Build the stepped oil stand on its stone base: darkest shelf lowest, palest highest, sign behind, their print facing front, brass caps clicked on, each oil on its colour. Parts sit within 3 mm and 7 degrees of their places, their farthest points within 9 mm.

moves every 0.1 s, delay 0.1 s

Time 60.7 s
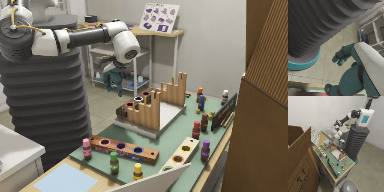C525 R475595465510599508439500579052t515514624i524580625m506580625r490540566l479539559e416535422

hold
hold
hold
hold
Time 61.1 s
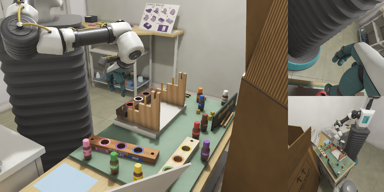C525 R476595465509599508439500579052t515514624i524580625m506580625r490540566l479539559e416534421

hold
hold
hold
R501496499499504501500
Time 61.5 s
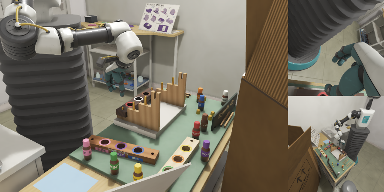C525 R476595465509599508439500579052t515514624i524580625m506580625r490540566l479539559e416534421

R500493495498508502500
R500491487497513504500
R501492478497516505500
R503495469497518506500
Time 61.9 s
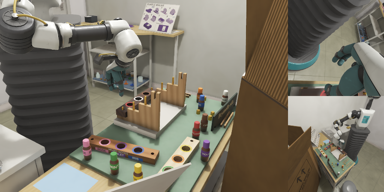C525 R476593462506600504449500586052t515514624i524580625m506580625r490540566l479539559e416528417

R504497463497519507500
R505500458497520507500
R505502455498519507500
R504505453498519506500
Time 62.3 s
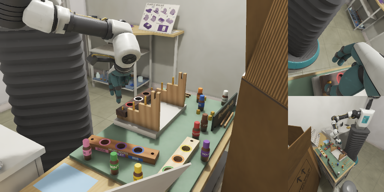C525 R477593446498600500473500596052t515514624i524580625m506580625r490540566l479539559e420510408

R504507451499519507500
R504509451499519507500
R504511454499519507500
R503514455499519507500
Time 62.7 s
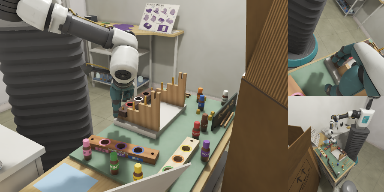C525 R478596427488599501498499600052t515514624i524580625m506580625r490540566l479539559e421505407

R503517459500519507500
R502520465501519507500
R502522472501518507500
R501521482500514505500
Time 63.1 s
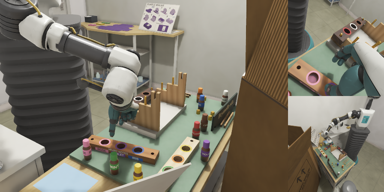C525 R479604411480598506524499597052t515514624i524580625m506580625r490540566l479539559e422517412

R501517492500510504500
R500509498499505502500
R500503501
hold
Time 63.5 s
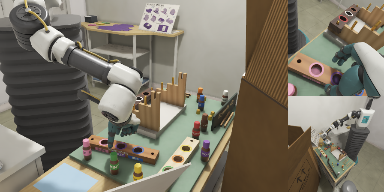C525 R479610408476597510536500593052t515514624i524580625m506580625r490540566l479539559e427526418

R499498501500500500500
hold
hold
R500498502
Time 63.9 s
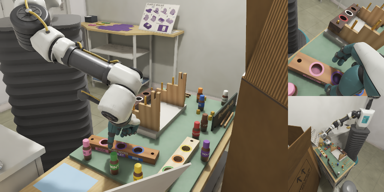C525 R479610407476597510536500593052t515514624i524580625m506580625r490540566l479539559e428526418

R499501502
R498506503
R498510503499501500500
R499512503
R499511501t500505500i500495500m500495500
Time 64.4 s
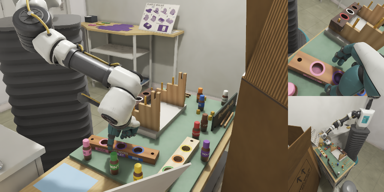C525 R479613408476597509536500593052t515514624i524580625m506580625r490540566l479539559e428528420

R499508502
R499503502i500495500
Rt500504500i500495500m500496500
Rt500499500i500495500m500496500
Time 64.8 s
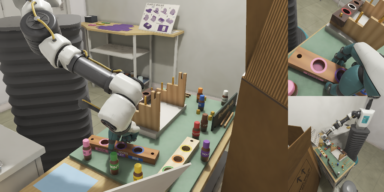C525 R479617408476597509537500593043t515518624i524576625m506576625r490540566l479539559e431531423

Ri499500500m500496500
Rt500505500i499498500m500499500
Rt501517498i499494499m500496499r500500497l500500498
Rt502526494i499489497m500492497l501500497
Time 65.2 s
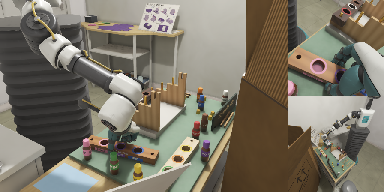C525 R479617408476597509537501593042t515516624i523574626m506573625r490540566l479539559e431531423

Rt502525494i499488497m500490497r500500497
Rt502525494i499486497m500488497r500500497l501501497
R499497502i499485497m499487496r500500497
R498496502l500500498
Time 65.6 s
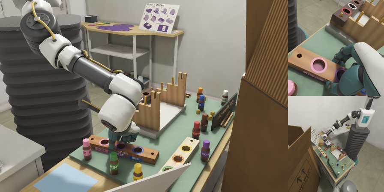C525 R479617408476597509537501593039t516520624i523573625m507574625r490540563l479539556e431531423

R498496502r500500497l500500498
hold
hold
R499486501r500501498l500501498
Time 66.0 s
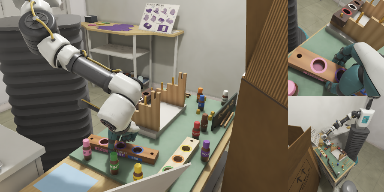C525 R479617408476597509537501593038t516520624i524573625m506573625r490540559l479540553e431530422

R500473501
R504457500
R510448501500502500500r500501499l500501499
R519444501500503500500
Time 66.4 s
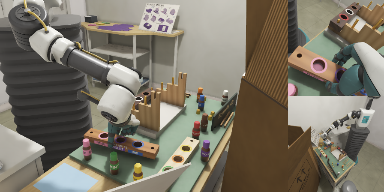C525 R479609408476597509537501593038t516520624i524573625m506573625r490541557l478541552e426524416

R526445502501505500500
R533449503501508499500r500501499
R536452505500511500500
R539457511500515500500
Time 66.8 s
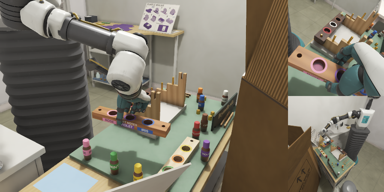C525 R489588408477597511543500590038t516520624i524573625m506573625r490542557l478542551e427510410

R540462516500518500500
R540468522500519499500
R539474527500520499500
R538479534500521499500
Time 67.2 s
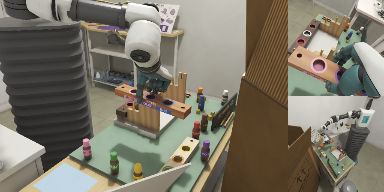C525 R505574413479597515561501579038t516520624i524573625m506573625r490542556l478542551e430504409

R537482539500521500500
R533486544500521499500
R527490545500521499500
R519494543500521499500
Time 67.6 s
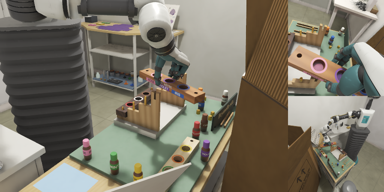C525 R520567427484597520581501559038t516520624i524573625m506573625r490542556l478542551e431507410

R513496542500521500500
R508496539500521500500
R504496538500521500500
R500497535500521500500
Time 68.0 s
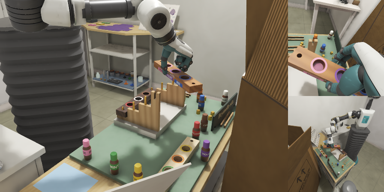C525 R526566443491597524594501535038t516520624i524573625m506573625r490542556l478542551e429513412

R496498532500521500500
R493498529500521499500
R489498526500521499500
R486500523500520500500
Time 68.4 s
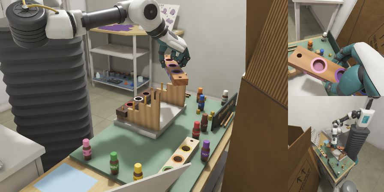C525 R526565456498597525600500507038t516520624i524573625m506573625r490542556l478542551e425526417

R483502520499520500500
R481505517499521500500
R480509514499521500500
R479515512500521500500
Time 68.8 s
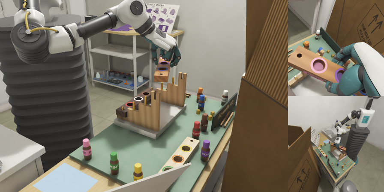C525 R520566463505597525598500479038t516520624i524573625m506573625r490542556l478542551e420541428

R479522511500520500500
R480532509499518500500
R483539506499516501500
R489538504499511501500
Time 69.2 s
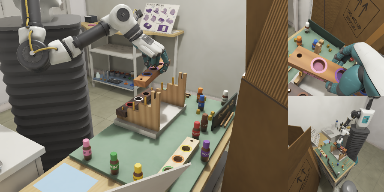C525 R512575467512597523589500454038t516520624i524573625m506573625r490542556l478542551e411556449

R495530502
R499517501
hold
hold
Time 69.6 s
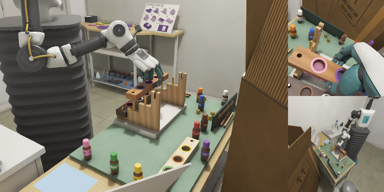C525 R509587468513597521584500445038t516520624i524573625m506573625r490542556l478542551e405561459

hold
hold
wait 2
R501499500
hold
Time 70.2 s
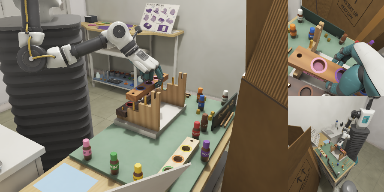C525 R509588468514597521584500445038t516520624i524573625m506573625r490542556l478542551e405561460

hold
R500498501500501500500
hold
R500499501
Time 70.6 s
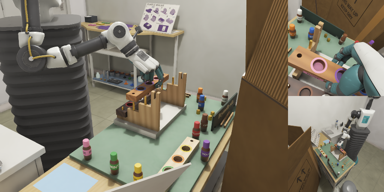C525 R510588468514597521583500445038t516520624i524573625m506573625r490542556l478542551e405561459

R500503501499500501500
R500506500499500502500
R500507500
R500505501
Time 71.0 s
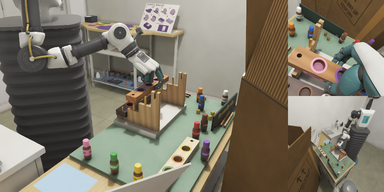C525 R510589467512597520583501445038t516520624i524573625m506573625r490542556l478542551e405561460

R500505501
R500505501
R500506501
R500506501
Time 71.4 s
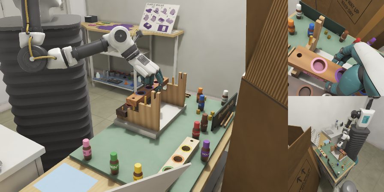C525 R510592467512597520583501445038t515520624i524573625m506573625r490542556l478542551e405561461

hold
hold
hold
R500503502500499500500
R500508502500499501500
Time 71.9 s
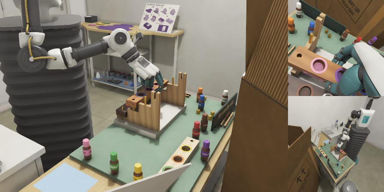C525 R510594467512597520583501445038t515520624i524573625m506573625r490542556l478542551e404561461

R500511502
R500508501
R500506501
R500503501
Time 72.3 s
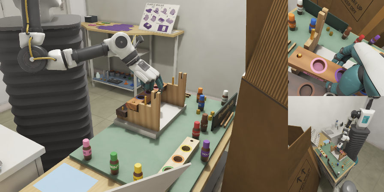C525 R510598468511597520584502445038t515520624i524573625m506573625r490542556l478542551e404562462

R500501501
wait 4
R500500500
hold
hold
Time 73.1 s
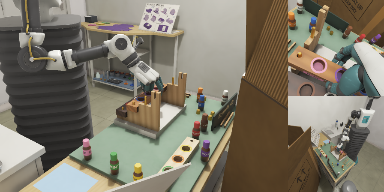C525 R510599468511597520584502445038t516520624i524573625m506573625r490542556l478542551e404562463

hold
Rt500513498i499493499m500494499
Rt499500500i500499500m500499500
Rt500498500i500502500m500502500
Rt500496500i500504500m500504500
Rt500494500i500507500m500507500r500499502l500499501
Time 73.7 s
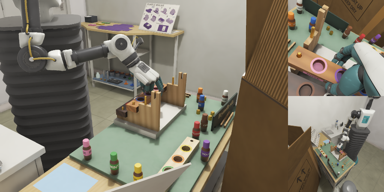C525 R510599467511597520584502445042t515517625i524574625m506574625r490542556l478542551e404562462

Ri500506500m500506500r500497503l501497503
Rt500498500m500503500r500498506l501498505
Ri500501500
R501493501r500500503
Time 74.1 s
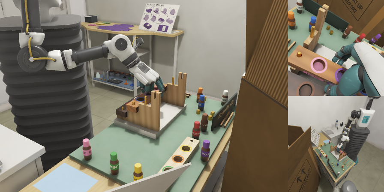C525 R510599467511597520584502445053t515512625i524580625m506580625r490540561l479539555e404562462

R502484500499500500500r500500502l500500502
R510477492498500501500r500500502
R522476480497500502500l500500502
R532479469496500502500r500500502l500500502
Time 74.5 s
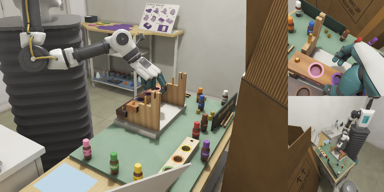C525 R512593465510598519584502445052t515513625i524580625m506580625r490540564l479539557e406561461

R535484462496500502500r500500502
R533488457496500502500l500500502
R530492454495500502500
R525496452495500502500
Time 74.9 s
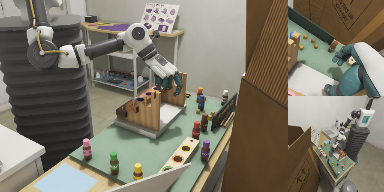C525 R525588449507599514584501445052t515513625i524580625m506580625r490540566l478539559e420555448

R521501451495500502500
R515505449495500502500
R510509448496500502500
R504513447496500502500
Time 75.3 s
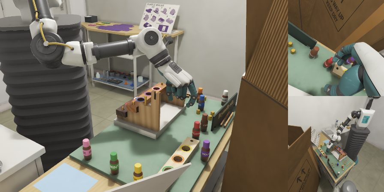C525 R532590429504600508584501446052t515513625i524580625m506580625r490540566l478539560e428548439

R500516448496500501500
R495519450496500501500
R492521451
R489523453497501501500
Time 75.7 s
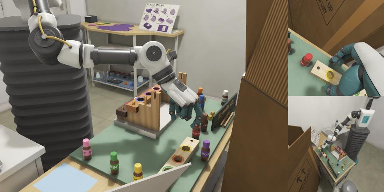C525 R532597409501600503584501446052t515513625i524580625m506580625r490540566l478539560e430542433

R487525458
R487524466498500501500
R490522476498500500500
R494515487498500500500
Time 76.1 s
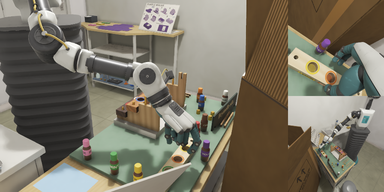C525 R527607392500600501584501446052t515513625i524580625m506580625r490540566l478539560e431540431

hold
hold
R499498502
hold
hold
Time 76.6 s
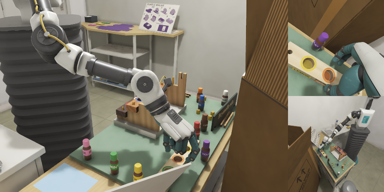C525 R526610390500600500584500445052t515513625i524580625m506580625r490540566l478539560e433541433

hold
hold
R499497501
hold
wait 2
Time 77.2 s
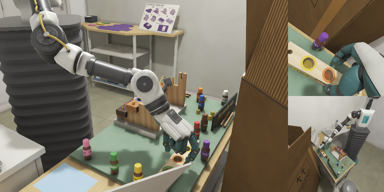C525 R526610390500600500584500445052t515513625i524580625m506580625r490540566l478539560e432541432

R499505502
R499511502
R500515502
R500513501t500505500i500495500m500495500
R499509501
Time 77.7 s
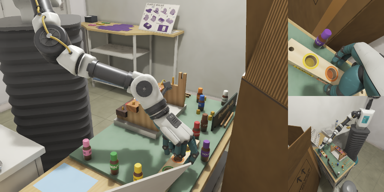C525 R526614390500600500584500445052t515513625i524580625m506580625r490540566l478539560e434542435

R499505501t500505500i500495500m500495500
R499501501t500505500i500495500m500495500
Ri500495500m500495500
Rt500500499i500499500m500499500
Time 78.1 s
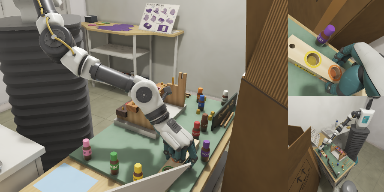C525 R526617390500600500584500445042t515518625i524575626m506575625r490540566l478539560e436543437

Rt500506499i500498499m500498499l501500499
Rt501513498i499495499m500496499r500500497l501500497
Rt501518497i499493499m500493498
Ri499493499
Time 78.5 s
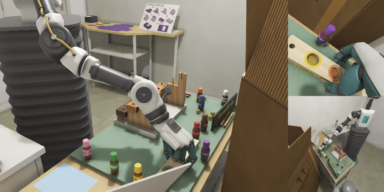C525 R526617390500600500584500445040t515519624i524574625m506574625r490540564l479539558e436543437

R499491501i499491499m500491498r500500497l501500497
R499480501
R500463501r500500497
R500449504r500500497l500500498
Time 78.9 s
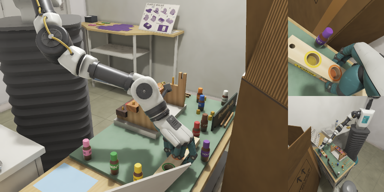C525 R526613390500600500584500445039t515519624i523573626m506573625r491540561l480539555e435542435

R500440508
R499438515r499501497l500500498
R499440522
R499444530
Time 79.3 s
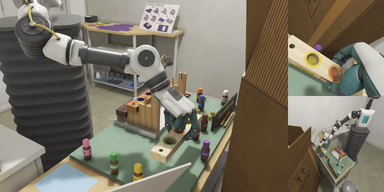C525 R526591394501600500584499445039t515519624i523573626m506573626r490540558l479539553e426534423

R499450537r500501499l500501499
R498456545
R496463551
R494471555r500502499l500501499
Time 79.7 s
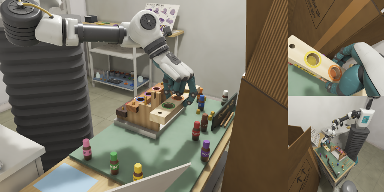C525 R526573409500600500584499445039t515519624i523573626m506573626r490541557l479540552e423522414

R492478558
R491486561
R490493561
R489501561
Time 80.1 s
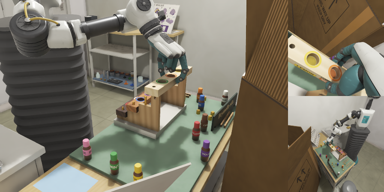C525 R523566431501600500584499445039t515519624i523573626m506573626r490543556l478541551e424531421

R488510559
R489521554
R491527542
R494529525
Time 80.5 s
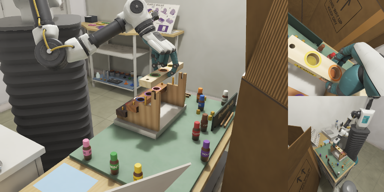C525 R519572453500600500584500445039t515519624i523573626m506573626r490543556l478541551e426554449

R497522511
hold
R499502501
hold
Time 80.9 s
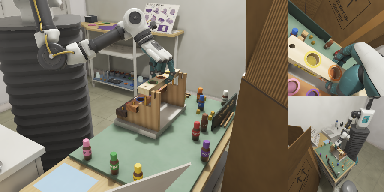C525 R518579457500600500584500445039t515519624i523573626m506573626r490543556l478541551e422560460

hold
R500501502500500499500
R500505501500500498500
R499507501
